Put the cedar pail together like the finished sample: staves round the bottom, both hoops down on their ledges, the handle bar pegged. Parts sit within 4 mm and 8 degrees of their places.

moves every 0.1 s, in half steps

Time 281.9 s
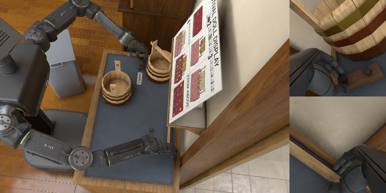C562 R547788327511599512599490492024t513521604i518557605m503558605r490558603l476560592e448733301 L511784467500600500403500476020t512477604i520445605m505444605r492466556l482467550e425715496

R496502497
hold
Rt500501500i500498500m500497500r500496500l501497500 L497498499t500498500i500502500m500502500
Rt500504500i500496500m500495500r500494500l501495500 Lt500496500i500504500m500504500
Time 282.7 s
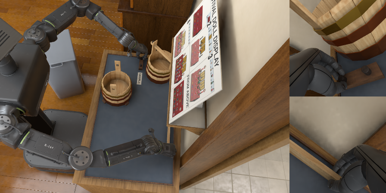C562 R547789327511599512599490492013t513525604i518551605m503550605r490548603l477551592e448733301 L511785467500600500403500476010t512472604i520450605m505450605r492466556l482467550e425715496

Rt500503500i500496500m500495500r500494499l500494499 Lt500497499r500500497l500500498
Rt499499500i500496500m500495500r500499500l500494499 Lt501497499i500502499m500502499
Ri500495500m500495500l500495500 Li499503499l500500498
Rt500502500i500499500m500499500r500499500 Lr500500498l500500498
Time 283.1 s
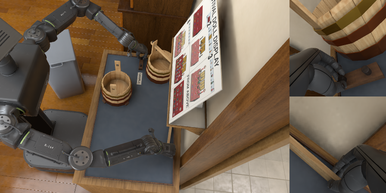C562 R547789327511599512599490492010t513523604i518547606m503545606r490546602l476545592e448733301 L511784467500600500403500476008t513471604i520450605m505451604r492466553l482467548e425715496

Rt500508498i500499499m500500499
Rt501512497i500498499m500500499r500498499 Lr500499498
R496496500t501510498m500498499
R493478499i500495498m500496498l500499500 L496490497
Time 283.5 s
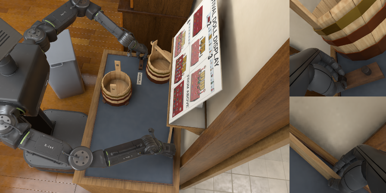C562 R547789327511599512599490492008t513527604i518548606m503547606r490545602l477544592e448733301 L511784467500600500403500476008t513471604i519450605m505451604r492465551l482467547e425715496

R487456500t500508498e498476474 L496482497
R468442503 L497476499
R445438507 L496468497
R418438510503498501500 L491440496498504501500
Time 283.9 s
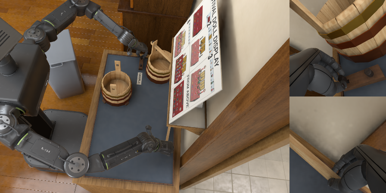C562 R541780328512599511599489492008t513526605i518548605m503546605r490545602l476543592e446729293 L511781467500600500403500476008t513471604i519450605m505451604r492465551l482467547e424714496

R396438512503496501500 L484406495496510500500
R383438512 L474382493493516499500
R377440512503496501500e445478416 L464374491491520500500
R375440513503494501500e448476428 L456378484489524501500
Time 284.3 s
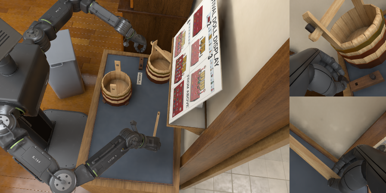C562 R523770330512598513599489494008t513526605i518548605m503546605r490545602l476543592e437726278 L507762466500600496401499485008t513471604i519450605m505451604r492465551l482467547e418710499

R376442515e446474433 L449386474487528502500
R376442515504494503500 L439400459485532501500
R376442515 L429412444483534502500t499497499
R375442513503496501500 L421422432483536502500
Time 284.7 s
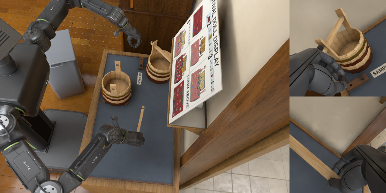C562 R503761332511598514599489496008t513526605i518548605m503546605r490545602l476543592e429722268 L497746459498599488400499503008t512471604i519450605m505451604r492465551l482467547e409708503

R376442515503496501500 L416430426483538502500
R376442515503494501500 L417438423483538502500
R378442516503494501500e459468467 L420450424483536502500
R385446520e470456475 L431468429483532502500
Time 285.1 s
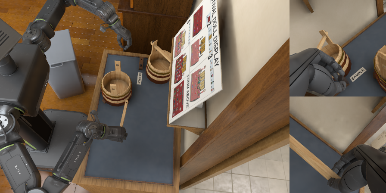C562 R483751335512598516599488499008t513526605i518548605m503546605r490545602l476543592e421718261 L483736446495598480403500523008t512471604i519450605m505451604r492465551l482467547e404708504

R400452528503496501500e485446487 L445486438486528503500
R426466544e513452504 L463496458t501498500i500502500
R454478552t499509497m501497499r500501500e533456521 Le500498500
R477490543e535468525
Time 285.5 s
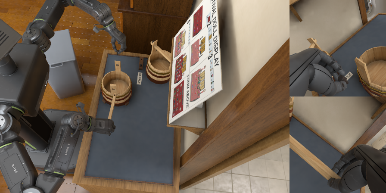C562 R472746342511598517599488500008t513526604i518548605m503546605r490545602l476543592e421710261 L478735440492597476405500533008t512471604i520450605m505451604r492465551l482467547e402708505

R490494525e521480516 L499500498498502501500
R496496509501498502500e508494507 L499500498
Lt501496499
R497498499
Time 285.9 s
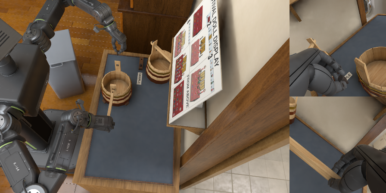C562 R471745344511598517599489500008t513527604i518548605m504546606r490546602l476543592e423708262 L478735440491597475406500533008t512471604i520450605m505451604r492465551l482467547e402708505

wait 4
L497500499
hold
hold
R500498500
R504498503499498503500e505486506
